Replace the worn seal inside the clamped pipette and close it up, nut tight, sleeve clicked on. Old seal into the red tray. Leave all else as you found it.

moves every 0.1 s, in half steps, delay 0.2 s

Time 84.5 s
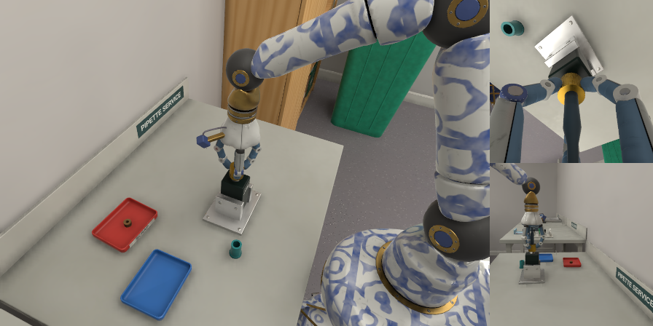C543 R505629384500600500495500600028t500478646i519511646m481511646e573527360

R502500501502610501500
R502500501500610500500e494498489
R502500501500610500500
R502500501500604500500
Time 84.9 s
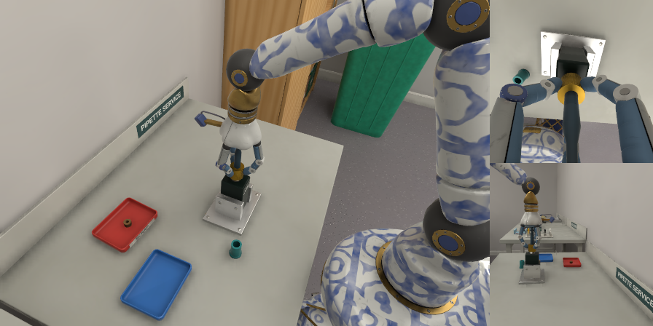C543 R505629384500600500571500570028t500478646i519510646m481511646e570526355

R500498500500582500500
R500498500500560500500
R500500500500550500500
R502500501501546498500e484498476
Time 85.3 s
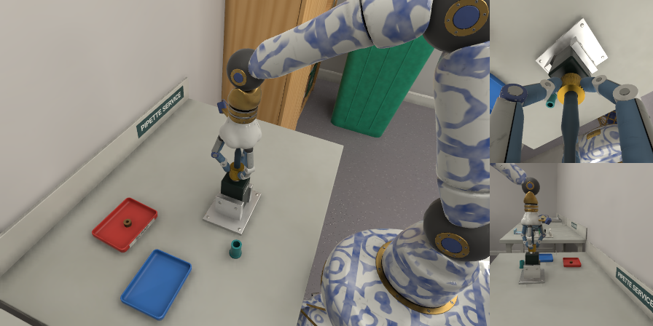C543 R505629384500600500600500493028t500478646i518511646m480510646e569525352

R502500501500546500500e467498446
R501502498500546500500t500517492i482489490m521489489e454504425
R501502498500546500500e446512419
R500502500499546497500e441522420
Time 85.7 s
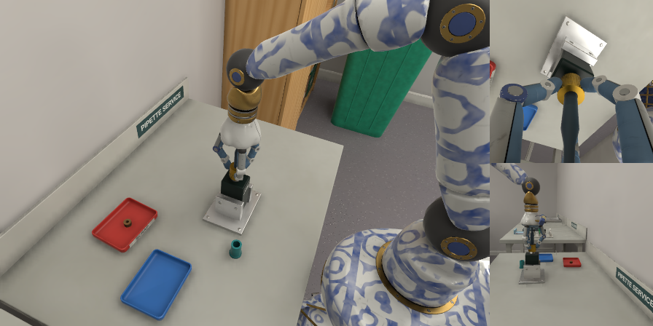C543 R506629384500600500591500458028t500478646i518511646m480510646e565525346

R502502501501546498500t500516493m520490490e438532418
R500500500500534500500t500508497i491495496m510495496e451530433
R500498500500514500500t500499500i500499500m500499500
R500498500t500499500i500501500m499500500e490508487
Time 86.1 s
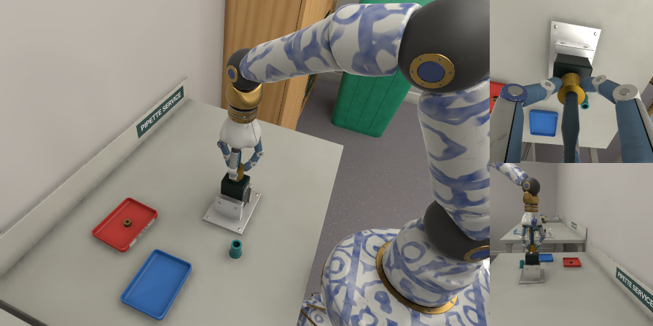C543 R506629384500600500570500429028t500478646i518510646m480511646e553529329

Rt500498500i500501500m498500500
Ri501501499m498500499
Rt500498499i501501499m498501499
Rt500501500i499500500m500500499
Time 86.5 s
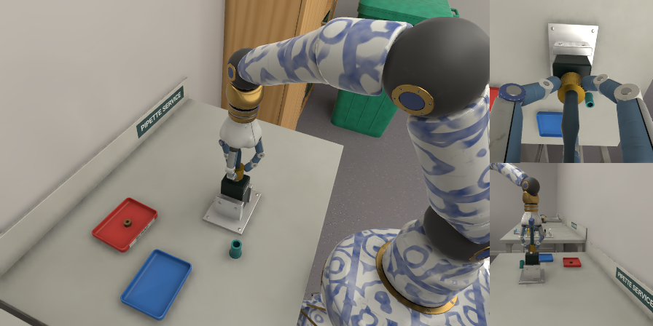C543 R506629384500600500566500424032t500476647i521511646m479512647e550532324

R500500500500472500500t500496500i503502500m497502500e496502494
R502498501502428501500i504502501m497502501
R500498500502400501500t500496500i504502500m497502501
R502500501500394500500
R500500500500392500500t500499500i501501500m499501500
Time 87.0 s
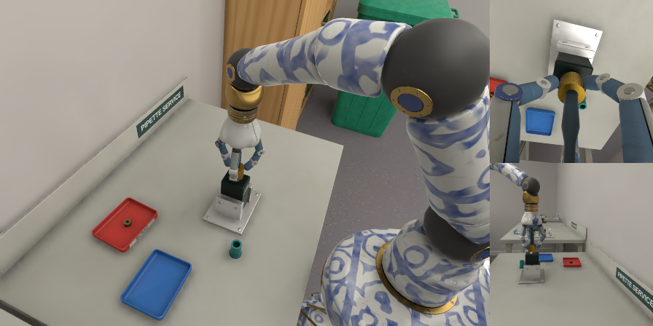C543 R505629384500600500577500436037t500473646i523513646m477513646e550531324

R500498500500392500500
R500498500500394500500
R500500500500394500500
R499498502500392500500
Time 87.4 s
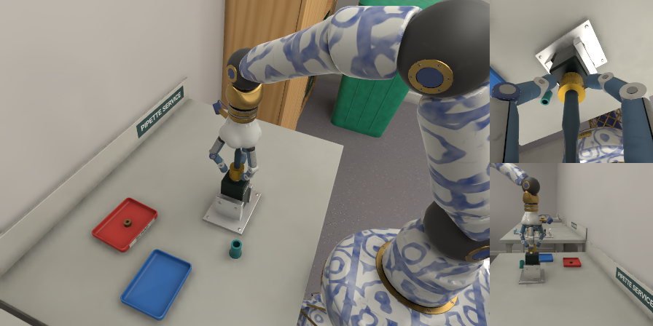C543 R506629384500600500599500512043t500471646i526514646m475514646e554528330

R500498500500392500500
R500500500499392502500
R500500500500392500500
R500498500500394500500
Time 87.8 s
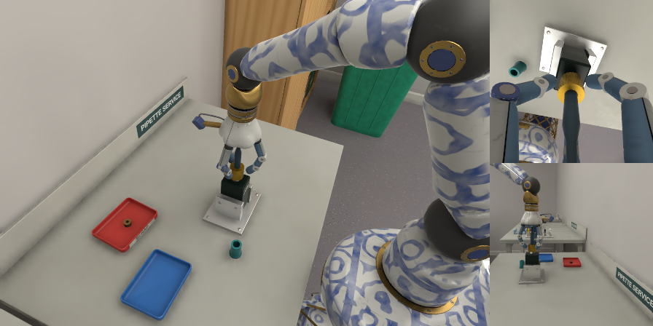C543 R505629384501600501551499586043t500470646i526515646m474514646e558527335

R500498500500394500500
R502500501500392500500
R500500500500392500500
R500500500500392500500
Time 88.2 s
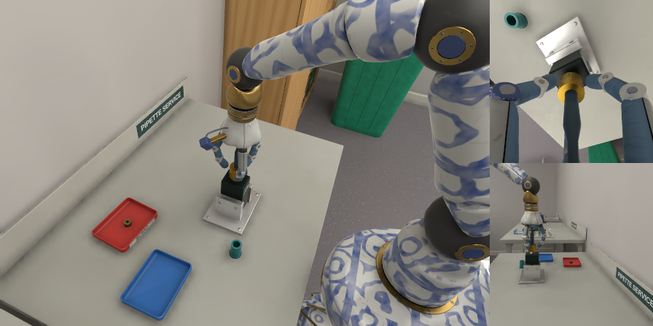C543 R505629384500600500472500596043t500470646i526515646m474514646e561526338

R500498500500392500500
R500498500500394500500
R500500500500394500500
R500500500500392500500
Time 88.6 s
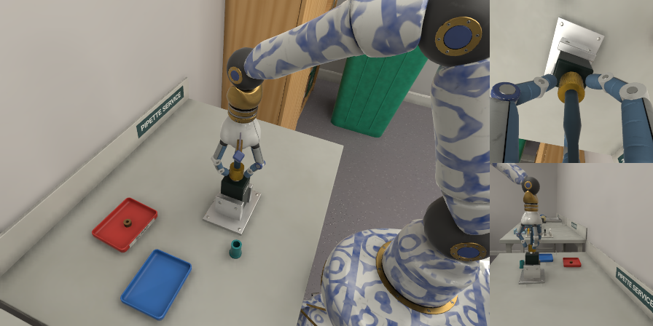C543 R505629384500600500411500545043t500470646i526515646m474514646e563525342

R500500500501392498500
R500500500501392498500
R500500500500392500500
R500498500500392500500
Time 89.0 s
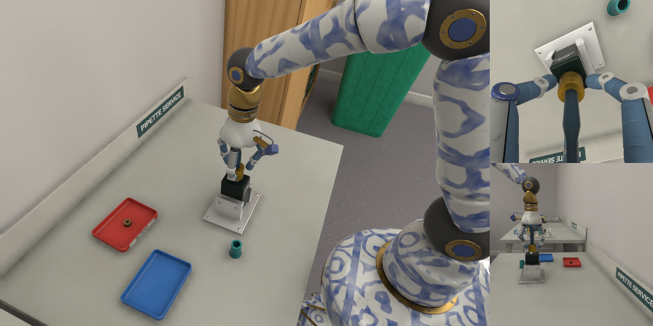C543 R505629384500600500406500466043t500470646i526515646m474514646e565525345

R500498500500392500500
R500500500500394500500
R500500500500394500500
R500500500501392498500
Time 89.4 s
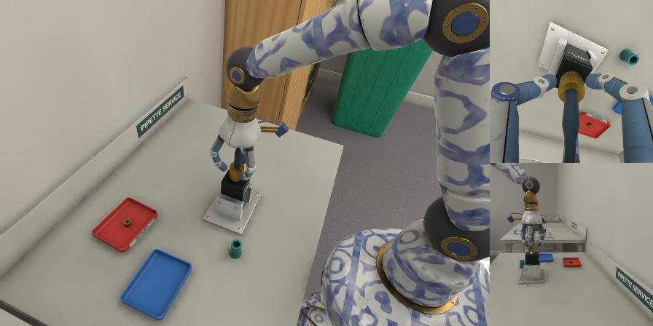C543 R505628384500600500452500412043t500470646i526515646m474514646e567525348

R500500500501392498500
R500500500500392500500t500501500i498499500m502499500
R502500501500394500500t500507498i491495497m509495497
R502500501500408500500t500504500i496498500m504498500
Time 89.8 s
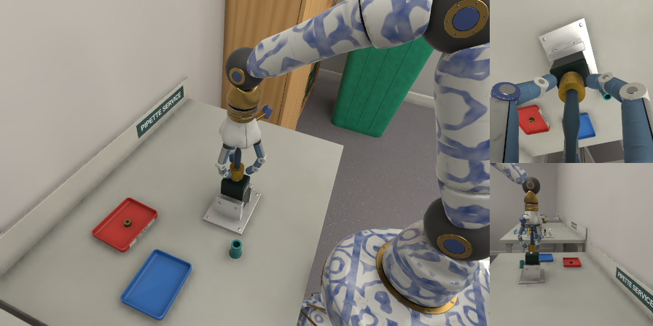C543 R505629384501600500541500409043t500470646i526515646m474514646e568525351

R501502498498430499500t500503501i497499501m503499501e524510550
R501502498498446499500t500502501i503502501m497502501e541522586
R501500503500450500500t500499500i500499500m501500500e545536601
R498498499500458500500t500506497i491494496m509495496e540540588
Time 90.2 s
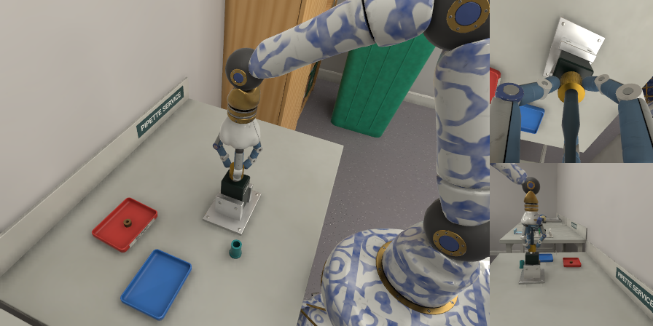C543 R505629383501600500589499455034t500475646i521513646m479512646e571526358

R497496501499478502500t500513494i483490492m517490492
Rt500515494i482490491m519489491
Rt500513495i485491492
Rt500513494i484490491m519489490
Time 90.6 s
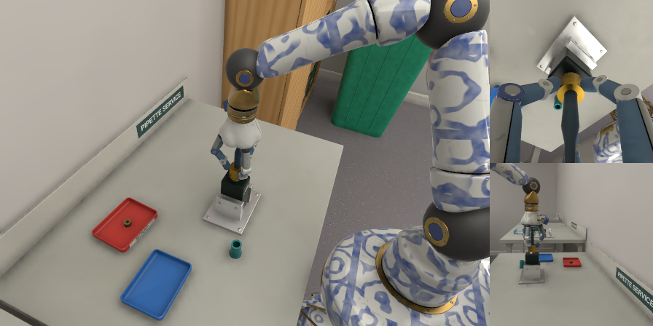C543 R506629384500600500598500482028t500477645i518511645m480511646e579533374

Ri483489491m519489489
R498498499500502500500t500514494m520489489e502502505
R498498499500526500500e504504511
R500498500502558501500
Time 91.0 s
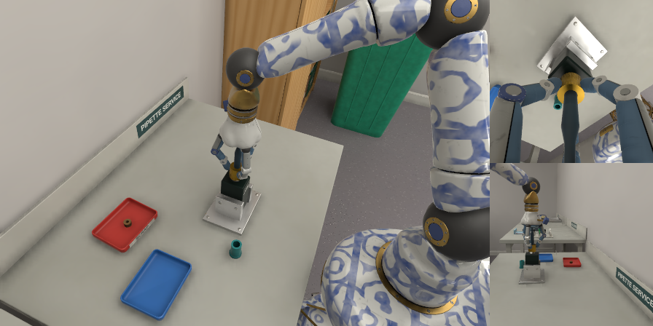C543 R505629384500600500598500482027t500478645i518511645m481511646e579533374

R500498500502584501500e495488481
R500498500500602500500
R499498502499610502500i481490490m518487489
R500498500502610501500
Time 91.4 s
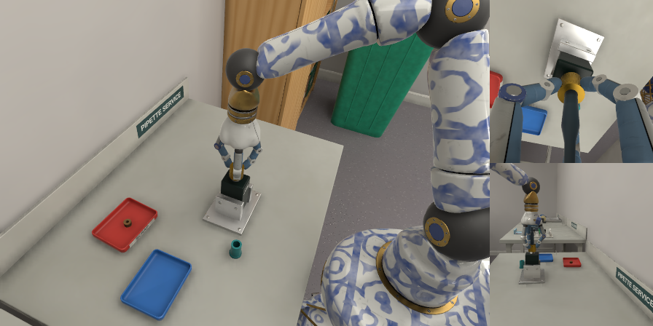C543 R505629384500600500579500438027t500478645i519510645m482512645e579532373

R500498500502610501500
R499498502500610500500
R499498502499610502500
R499498502502610501500
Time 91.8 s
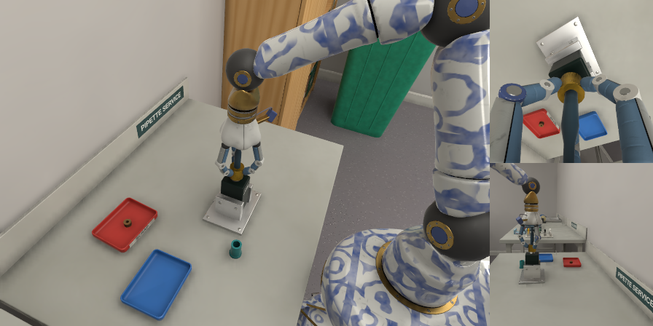C543 R505629384500600500517500402027t500478645i519510645m482512645e576529366

R500498500502610501500i480491490
R501498503500610500500
R501498503499610502500
R502498501500610500500
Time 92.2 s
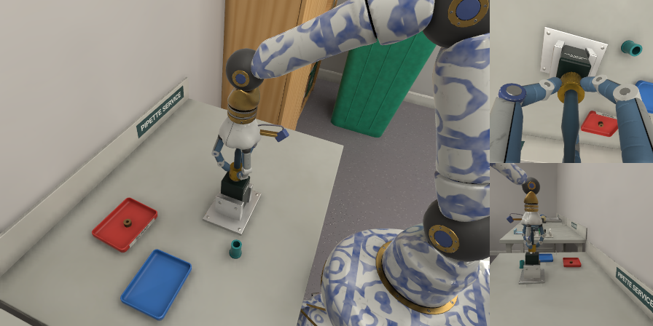C543 R505629384500600500431500428027t500478645i519510645m482511645e573527361

R502496501500608500500
R499498502502608501500
R502498501502610501500
R502498501500610500500
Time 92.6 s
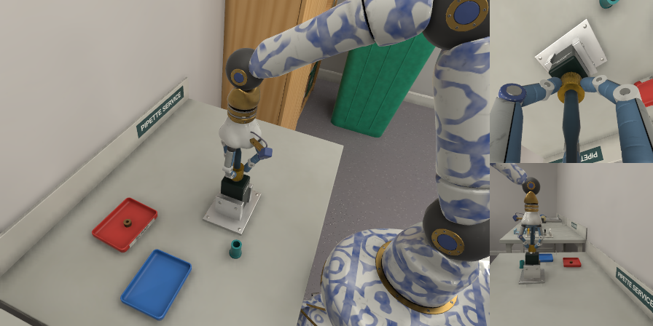C543 R505629384500600500400500492027t500478645i519511645m482511646e571526356

R502498501500610500500
R502496501500610500500
R502498501500610500500
R502498501500610500500
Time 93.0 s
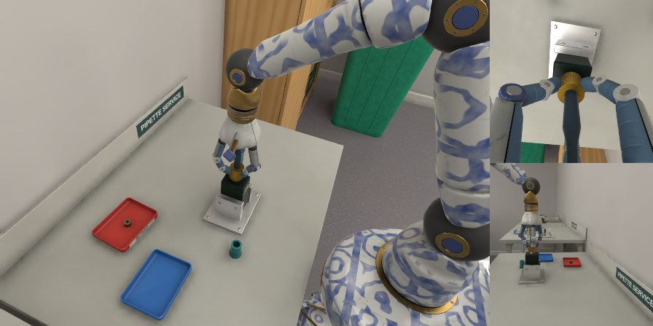C543 R505629384500600500427500568027t500478645i519510645m482511645e569525352

R502498501502610501500
R502498501502610501500
R502498501500610500500
R500498500500610500500
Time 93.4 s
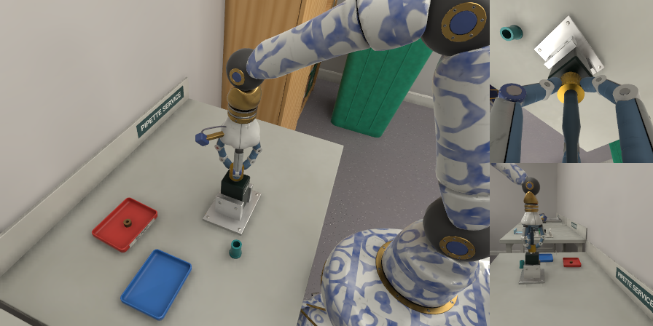C543 R505629384500600500512500599027t500478646i518510645m482511645e567525349

R500498500500608500500
R500498500500608500500
R500498500500610500500e498500490
R500498500500610500500
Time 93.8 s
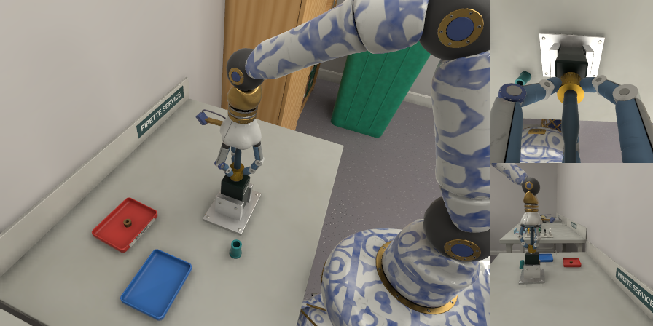C543 R506629384500600500582500558027t500478646i518510645m481511646e565525346

R500498500500610500500
R500498500500608500500
R500498500500590500500
R500500500500568500500e470506458
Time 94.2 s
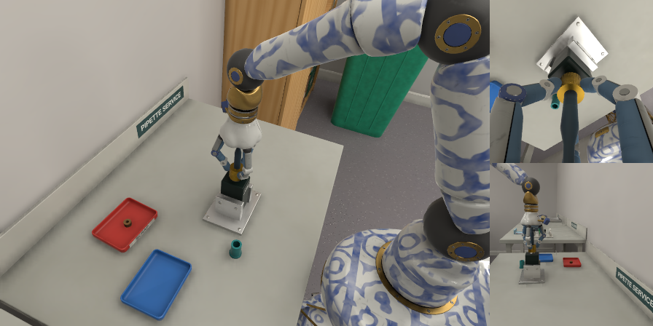C543 R506629384500600500599500489027t500478646i518511645m481511646e564525343

R500502500498556499500e445518426
R500500500501552498500t500513494i483491491m519488489e432532411
R500498500501536498500t500506497i492496496m509494495e447532426
R500496500502516501500t500499500i499500500m500500501e472520459
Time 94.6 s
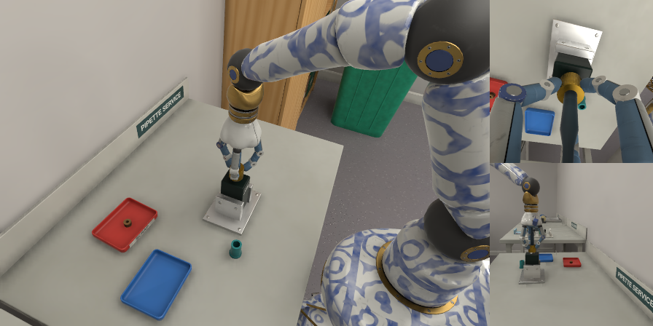C543 R506629384500600499574499433027t500478646i518511645m481511646e557527334

R499496502i500501500m499500500
Rt500499500i500501500m498500500
Rt500498500i501501499m498500499
hold
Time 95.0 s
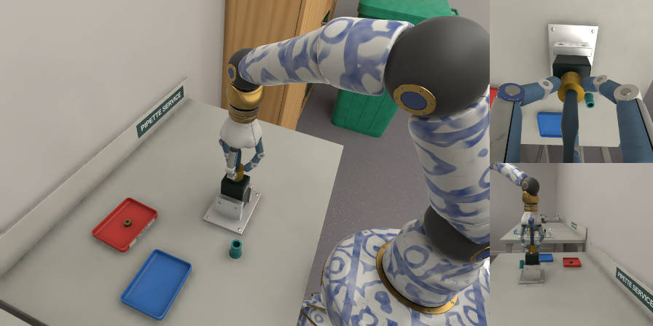C543 R506629384500600500565501424031t500476646i519512646m480512647e550532324

Rt500501500i499499499m500500499
R500498500500470500500t500498500i502501500m498502500e495504496
R500498500500426500500
R500500500500402500500m498501500
R502500501500394500500t500498500i502501500m498501500
